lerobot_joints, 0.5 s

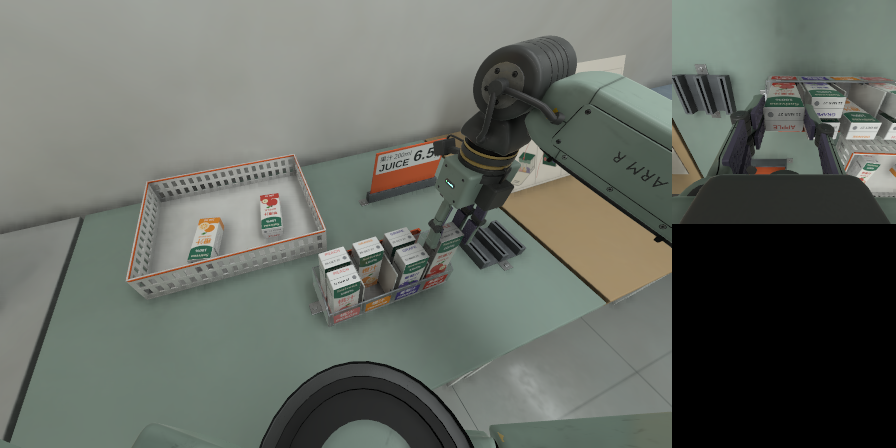R joints 81 107 -65 122 -61 101 12, 567 -89 973, -1 0 -100, -59 81 0, 47. Torso joints 596. Base. Head 15 48. Camera 233 20 1324, 65 17 -74, 26 -97 0
{"j1.pos": 80.9, "j2.pos": 107.3, "j3.pos": -64.6, "j4.pos": 122.5, "j5.pos": -61.2, "j6.pos": 100.9, "j7.pos": 12.0, "grip.pos": 39, "t1.pos": 595.9, "forward.pos": 0.0, "left.pos": 0.0, "turn_left.pos": 0.0, "pan.pos": 14.9, "tilt.pos": 47.9}

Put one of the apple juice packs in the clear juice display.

{"j1.pos": 81.2, "j2.pos": 105.2, "j3.pos": -67.9, "j4.pos": 125.3, "j5.pos": -64.5, "j6.pos": 98.4, "j7.pos": 12.7, "grip.pos": 36, "t1.pos": 595.9, "forward.pos": -0.1, "left.pos": -0.2, "turn_left.pos": 0.0, "pan.pos": 14.9, "tilt.pos": 47.8}
